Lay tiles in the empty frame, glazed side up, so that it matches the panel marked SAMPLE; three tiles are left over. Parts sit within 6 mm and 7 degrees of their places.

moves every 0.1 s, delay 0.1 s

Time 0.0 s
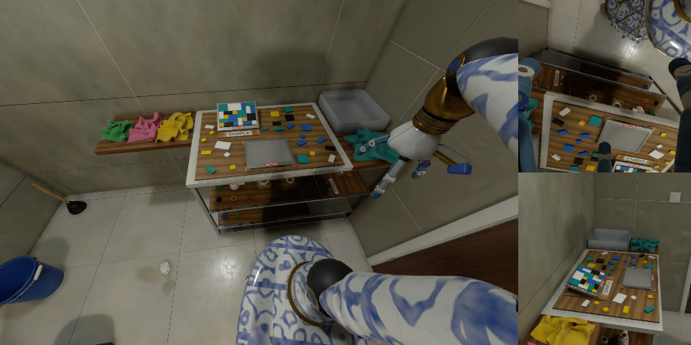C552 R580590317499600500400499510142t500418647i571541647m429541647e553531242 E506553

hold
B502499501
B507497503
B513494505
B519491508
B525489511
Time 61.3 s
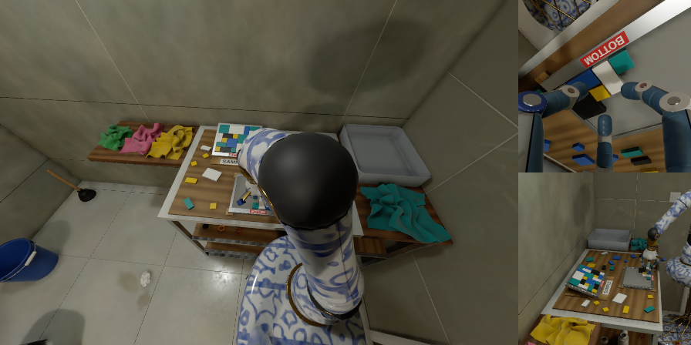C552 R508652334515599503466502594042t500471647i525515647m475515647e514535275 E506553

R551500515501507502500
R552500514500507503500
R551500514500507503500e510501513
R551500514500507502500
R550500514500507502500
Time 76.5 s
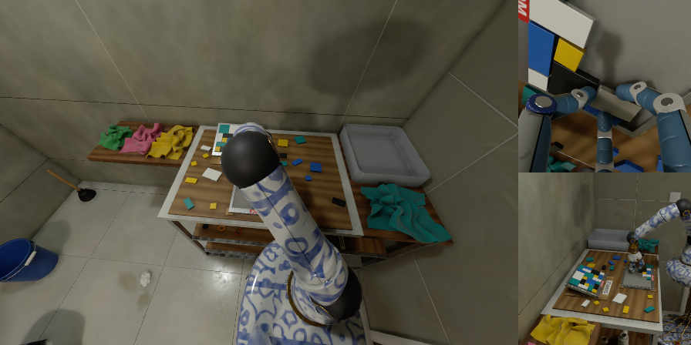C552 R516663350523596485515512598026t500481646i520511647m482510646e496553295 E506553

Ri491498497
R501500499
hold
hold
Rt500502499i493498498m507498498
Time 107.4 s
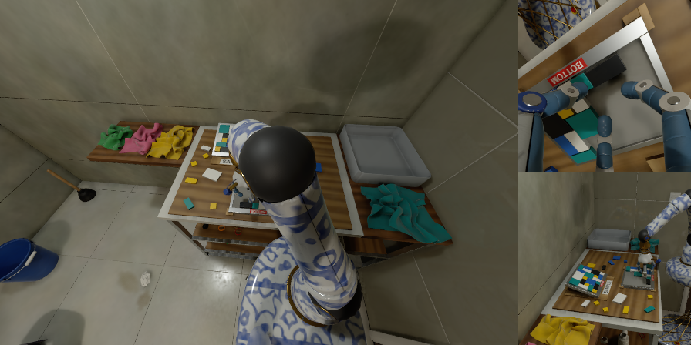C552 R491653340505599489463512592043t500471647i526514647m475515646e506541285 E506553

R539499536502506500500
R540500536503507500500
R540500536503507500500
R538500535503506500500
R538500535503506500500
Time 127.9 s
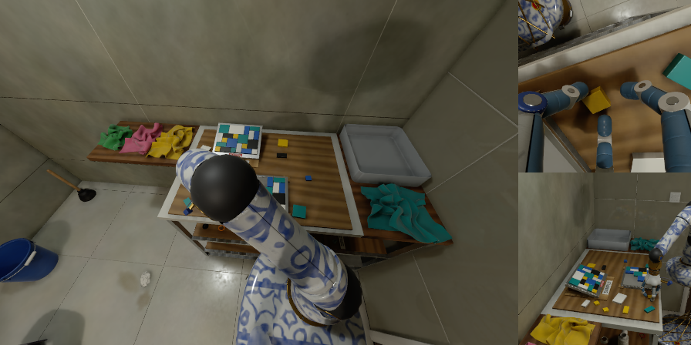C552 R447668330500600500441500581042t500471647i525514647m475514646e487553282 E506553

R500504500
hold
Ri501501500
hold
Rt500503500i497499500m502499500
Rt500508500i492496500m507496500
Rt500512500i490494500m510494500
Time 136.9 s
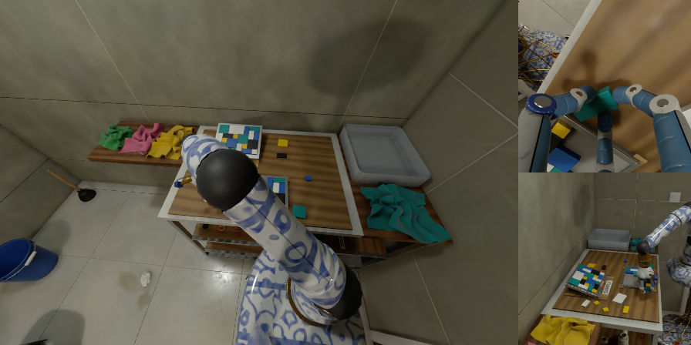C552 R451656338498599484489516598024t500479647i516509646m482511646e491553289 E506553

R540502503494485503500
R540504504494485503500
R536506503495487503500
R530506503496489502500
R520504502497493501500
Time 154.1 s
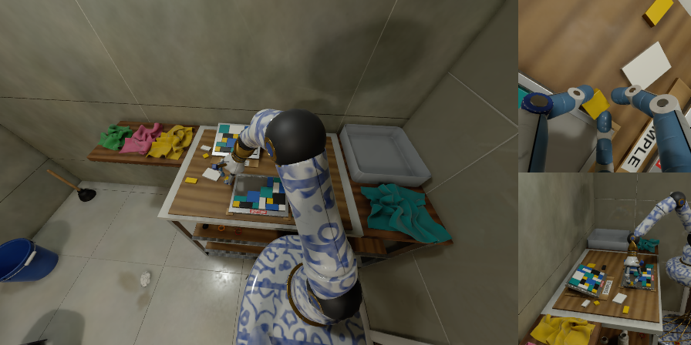C552 R466655356453588497488497599025t500477646i515508645m481511647e517546301 E506553

R536506477496485505500
R531506480496487505500
R524506485497491504500
R513504491498495502500
Ri501501500m504497498
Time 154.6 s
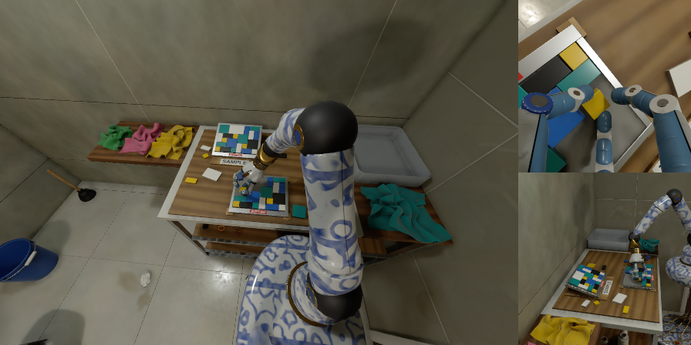C552 R480658347448584484469499595025t500477646i515508645m481511647e526545304 E506553

R501500500t500503499i502501500m503497498
hold
Rm502496499
hold
R500502499500499500500
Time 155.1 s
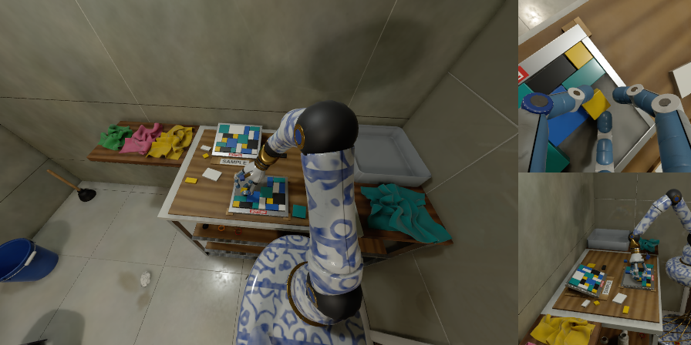C552 R480658347448584483468499595027t500477646i516509645m480511647e526545304 E506553

R500507499501498501500
R500509499501498501500
R500508499
R500505499
R501503499
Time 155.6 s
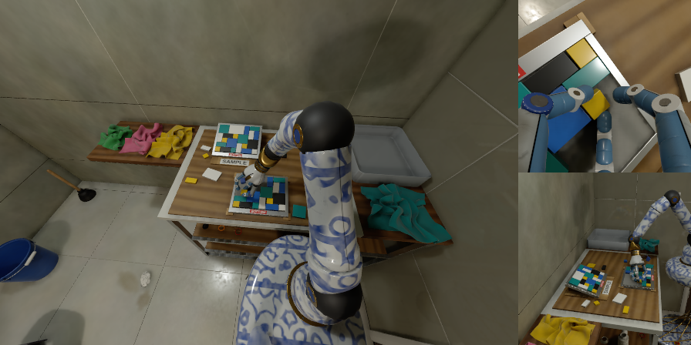C552 R480662346448584483466498594027t500477646i516509645m480511647e526547307 E506553

R501501499
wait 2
Rt500501500m502498499
Rt500499500m501500500
Ri501501500m499500500
Rt500498500i502501500m498500500
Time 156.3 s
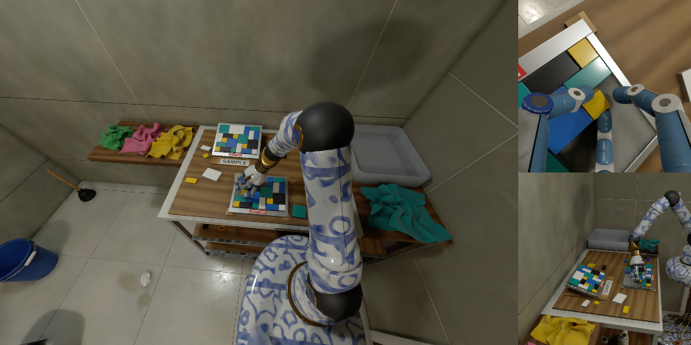C552 R481662346448584483466498594027t500478646i516509645m480512647e526547307 E506553

Rt500497500i503502500m497501500
Rt500496500i503502500
Ri502501500
Rt500497500
R500497500
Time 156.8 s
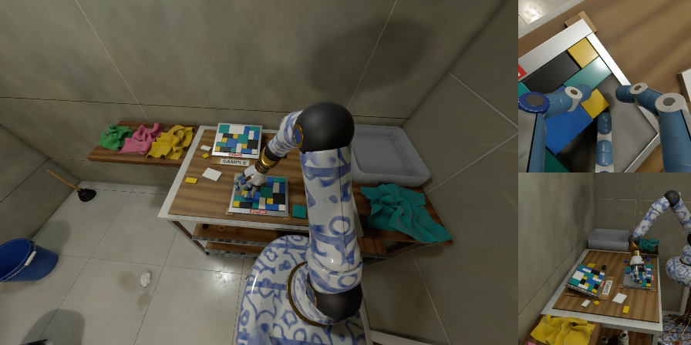C552 R481662346448584483466498594034t500474646i520511645m477513647e526547307 E506553

R500493500t500498501
R500489499t500500501i502501501m499501500
R500487499i503502501
R500489500
Ri502501501
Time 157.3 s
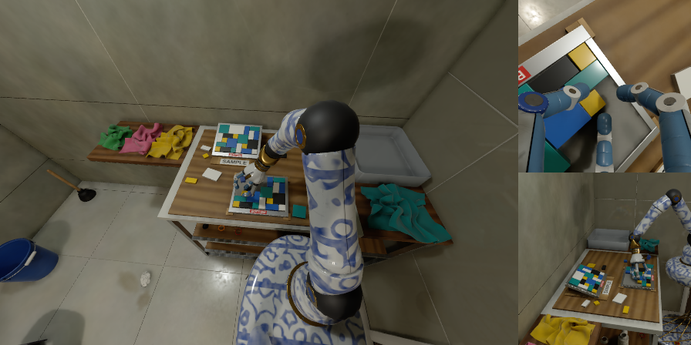C552 R480657346448584483466498594037t500473647i521512646m476514647e526544303 E506553

hold
Ri501501501
hold
B500501500
B500506500
B500512500
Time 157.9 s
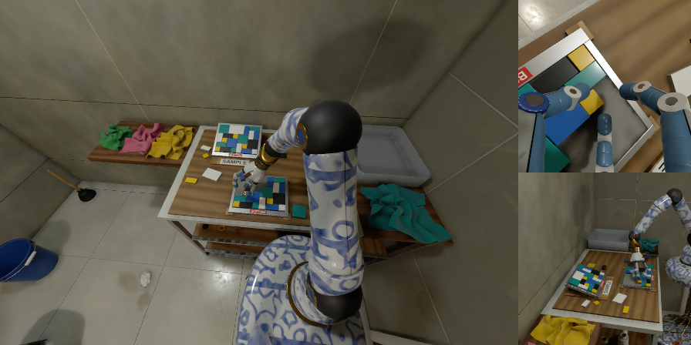C552 R480657346448584483466498594039t500473647i523514647m476514647e526544303 E506553

B500519500
B500524500
B500530499
B500535499
B500539500
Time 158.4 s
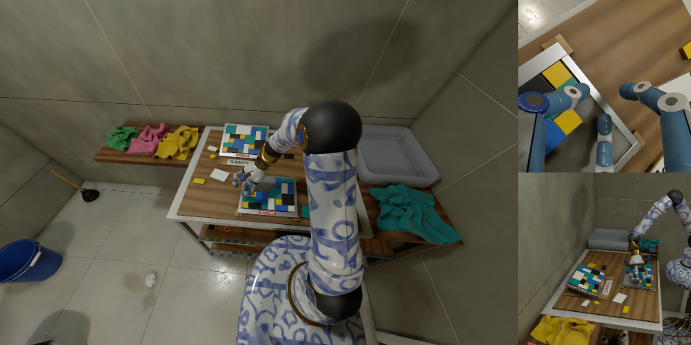C552 R480657346448584483466498594039t500473647i523514647m476514647e524544303 E506553

B499543500
R500499500 B499546499
B500549499
B500550500
B499551499
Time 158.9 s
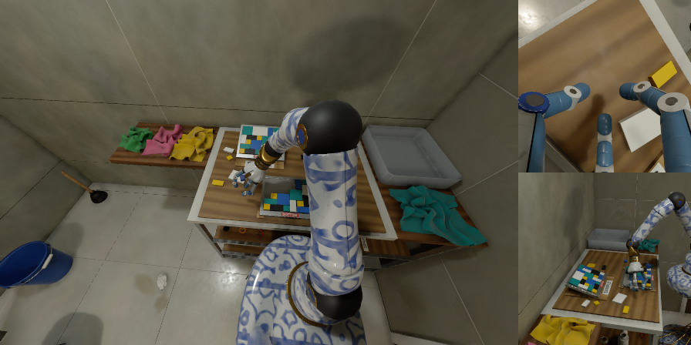C552 R480656346448584483466498594039t500473647i523514647m476514647e526544303 E506553

B499550499
B500550499
B500546500
B500543500
B499541499
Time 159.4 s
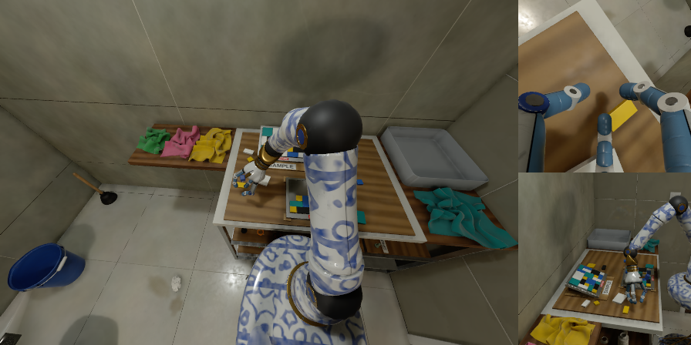C552 R481657346448584483466498594039t500473647i523514647m476514647e524544303 E506553

B499537499
B500531500
B500526500
B500520500
B500514500
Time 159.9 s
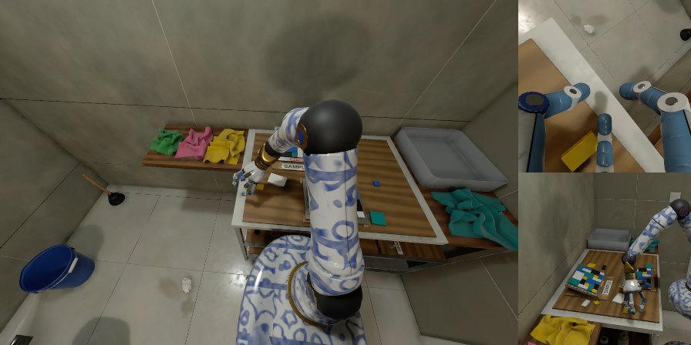C552 R481657346448584483466498594039t500473647i523514647m476514647e527544303 E506553

B500507500
hold
hold
hold
hold
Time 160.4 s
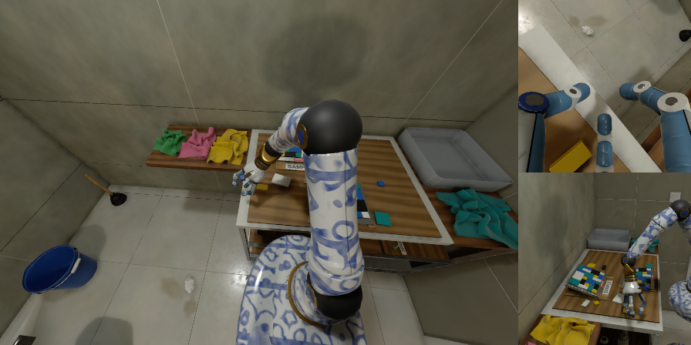C552 R480657346448584483466498594039t500473647i523514647m476514647e526544303 E506553

E492499
E468495
E435491
E405487
E391485
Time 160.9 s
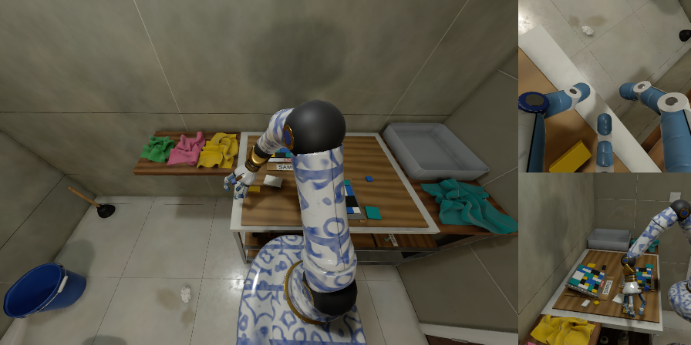C551 R461657341452584474451498587039t500473647i523514647m476514647e514545306 E496551

E396485
E420488
hold
hold
hold
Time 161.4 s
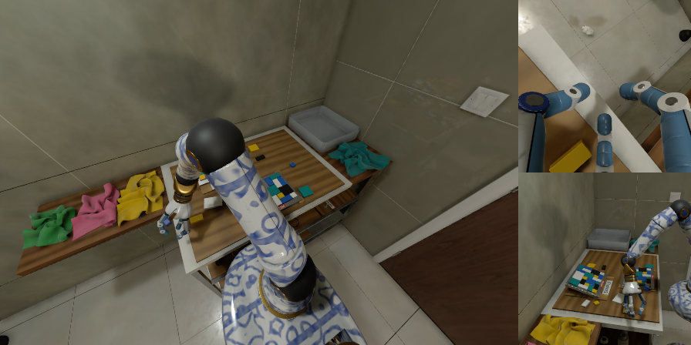C547 R417658312467584456418498557039t500473647i523514647m476514647e479546304 E471548

hold
hold
hold
hold
R499497513505495500500t500498500i502501500m499501500
R498493526510491500500
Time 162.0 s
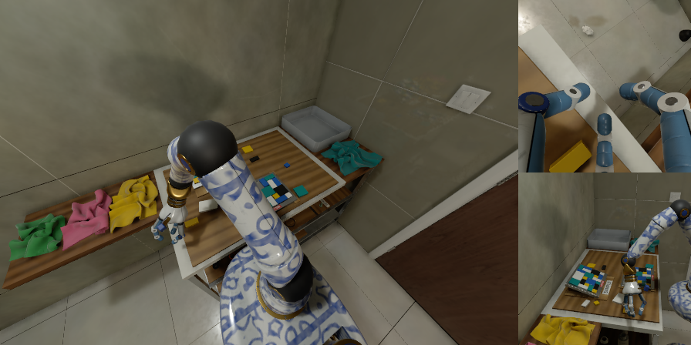C547 R415658314469585457416496554039t500473647i524514647m476514647e478546304 E470548

R497493531511489499500
R497494532512488499500
R496496533512487499500
R496497533512487498500
R497499533511487498500
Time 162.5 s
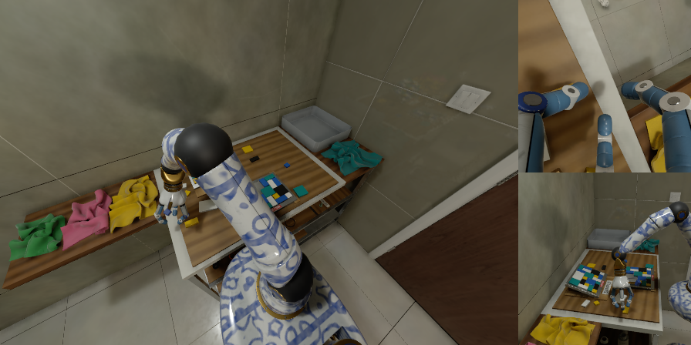C547 R414656332479593470406489531042t500471647i525515647m475515647e475549305 E470548

R497499533511487498500
R497500533511487497500
R496500532511487497500
R496503533511487497500
R497506532510487496500
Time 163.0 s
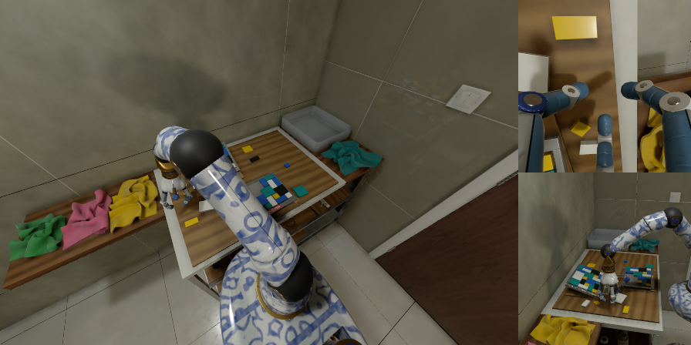C547 R412656351490598485401490503042t500471647i525515647m475515647e469555310 E470548

R497510531510486495500
R497513529509487496500
R498514526508489496500
R499512521506491496500
R499507511504495498500
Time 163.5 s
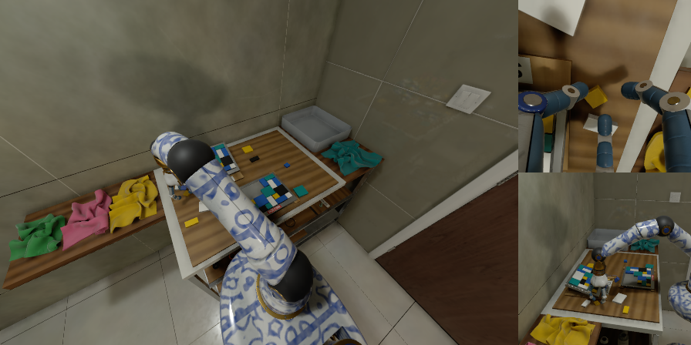C547 R411663366500600498402500480042t500471647i525515647m475515647e463565315 E470548

R499502504
R500500500
hold
R500501500
R499505499
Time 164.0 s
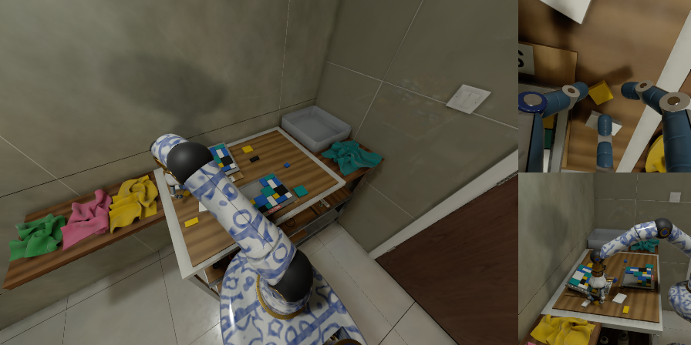C547 R411663367500600500402500478042t500471647i525515647m475515647e462565315 E470548

R498509499
R498512499e494506499
R499513499
R499511499
R500507500
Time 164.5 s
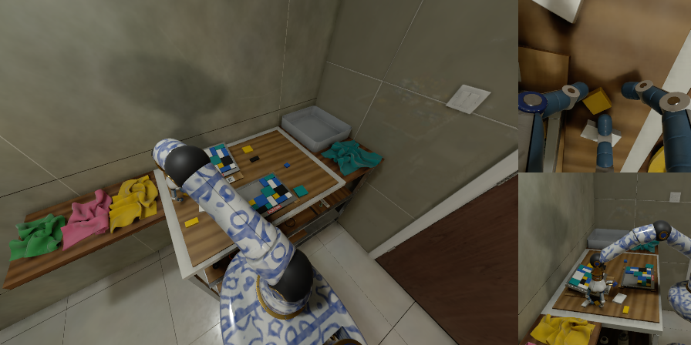C547 R410669367500600500402500478042t500471647i525515647m475515647e460568315 E470548

R500504500
hold
Rm500500499
hold
Rt500503500i498499500m503498500
R500502500500500500500t500509500i493496500m508495500
Rt500512500i490494500m510494500
R500502500t500513499i490494500m510494500
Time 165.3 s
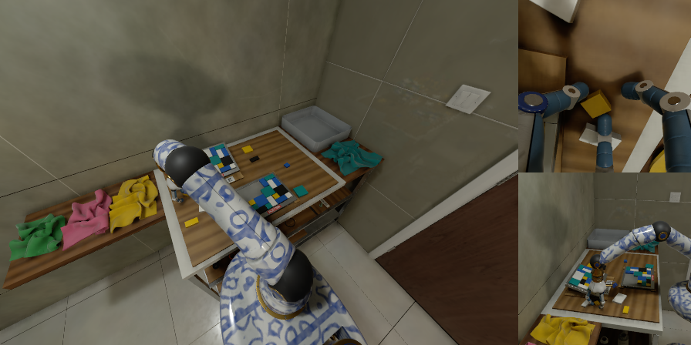C547 R410670367500600500402500479036t500473647i523514647m479512647e460569315 E470548

Rt500505499i491495500m502499500
Rt500505497i499499498m503497497
R498501499t500506496i499499497m504495496
R499492499t500509497i498499498m507494497
R503480500499502500500
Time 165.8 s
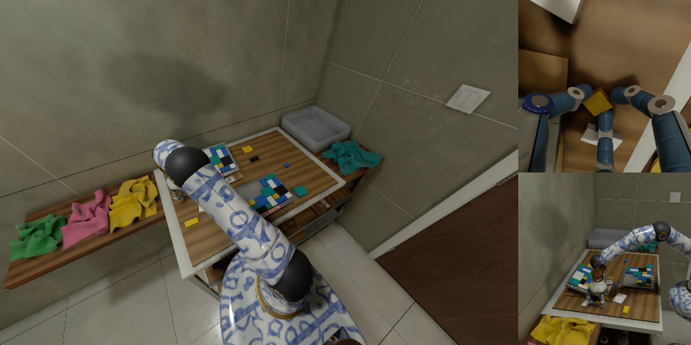C547 R410670366500600500402500479024t500477647i514508644m483511646e460568315 E470548

R517472501498506499500m506493498
R531472501497510498500t500507498
R544482501496512498500
R552493501496512497500
R554499501496512496500
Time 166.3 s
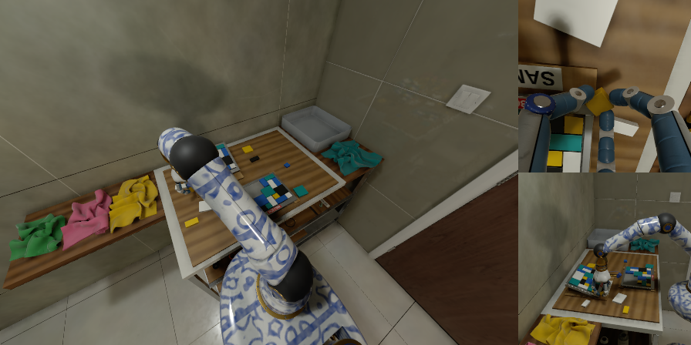C547 R425658367502600496400502494022t500478647i512507644m484512647e470557313 E470548

R553500501496513496500
R554500501496513496500m505491497
R554500501496512495500e514492501
R555500501496512495500e513493501
R554499501496512495500
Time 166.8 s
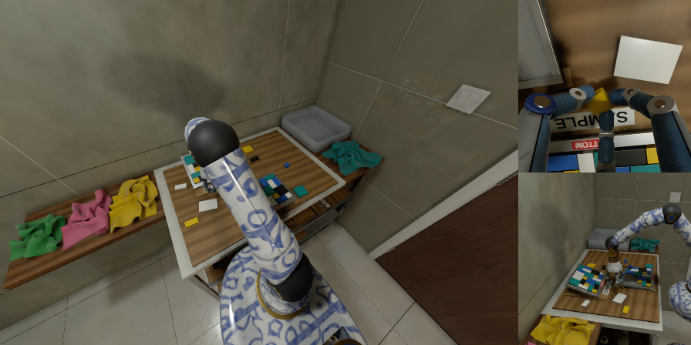C547 R452658367507599488401508515022t500478647i512507644m484512647e478552314 E470548

R554500501496513495500
R553501501497512495500
R553503500497511494500
R551505500497511494500
R541506501498509495500
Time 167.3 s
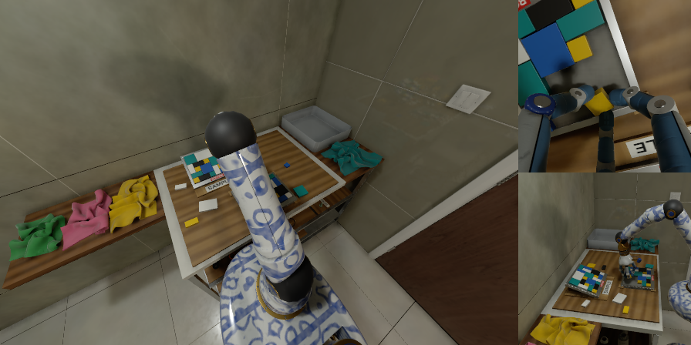C547 R485659368512597479410519538022t500478647i512507644m483512647e487549317 E470548

R531506501499507497500
R517504500
R506501500500501499500
hold
hold
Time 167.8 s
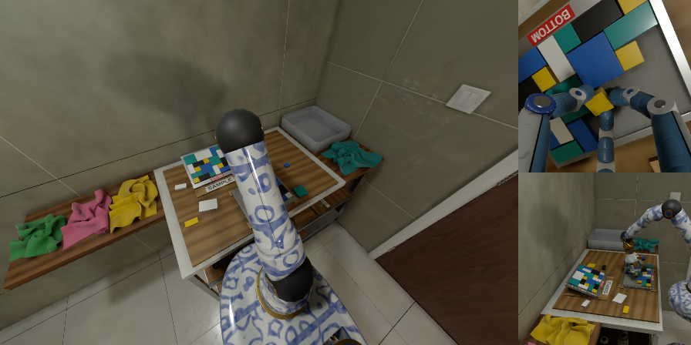C547 R496661368514596477414523546022t500478647i512507644m483512647e489550319 E470548

R499503501499502498500
R498506501499504498500
R498507501499503498500
R500507501499502499500
R500506501
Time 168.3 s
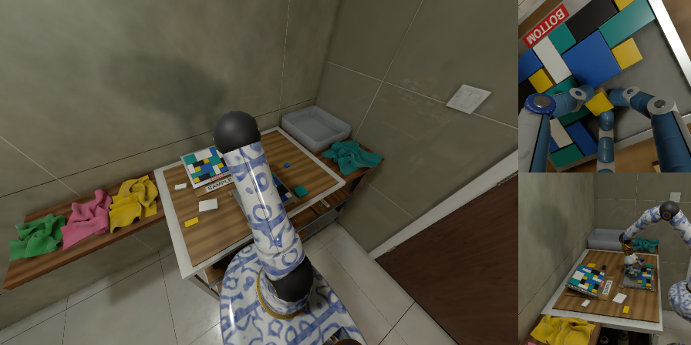C547 R496664368516595475417527549022t500478647i512507644m483512647e487552322 E470548

R500504500
R500502499
R501501500
hold
hold
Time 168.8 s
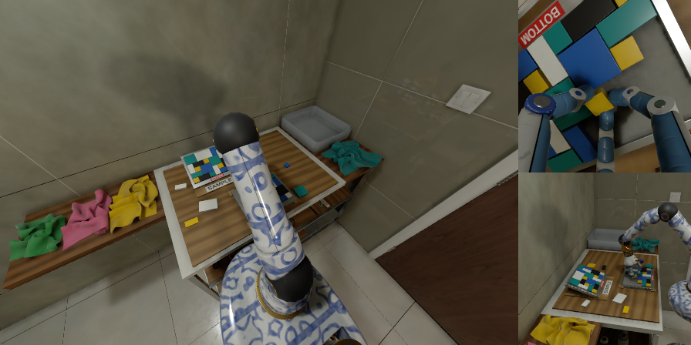C547 R496666368515595474417527549022t500478647i512507644m483512647e487553323 E470548

hold
Rt500503499m503495498
Rt500499500m501500500
Ri501501500m499500500
Rt500499500i502501500m498501500
Rt500499500i503502500m497501500
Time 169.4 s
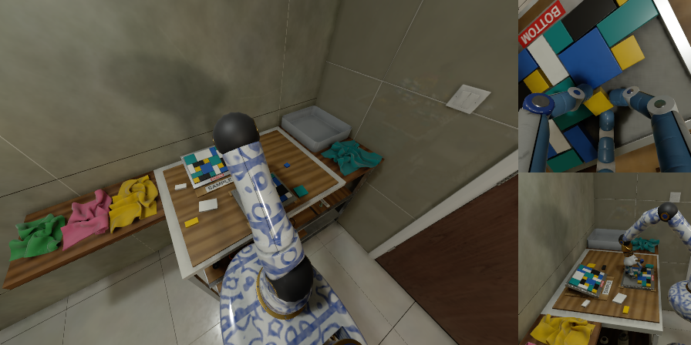C547 R496666368515595474417526549024t500476648i513508644m483513647e487553323 E470548

Rt500498499i503502500m497501500
Rt500493499i509505501m491504499
Rt500494499i509505501m490503499
Rt500497500i508504502m490503500
Ri505503501m493501500
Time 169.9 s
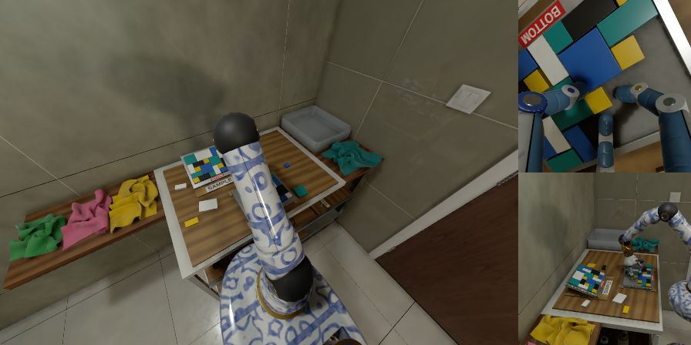C547 R496666369515595474417526549039t500470647i521513645m476515646e487553323 E470548

Rt500501500m495501500
hold
R500494500m497501501
R500484501m498500501
R499476510502500501500m503499501
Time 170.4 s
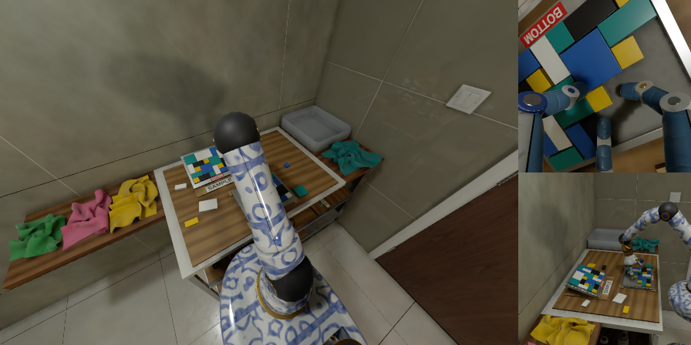C547 R496662369515595475417526549045t500471647i525515646m470516646e488552321 E470548

R497472526504499502500e503497498
R497478539505499503500m504499500e502506509
R496491549505499504500e502515520
R495498554506498504500e502522527
R495500555507498504500e503525527
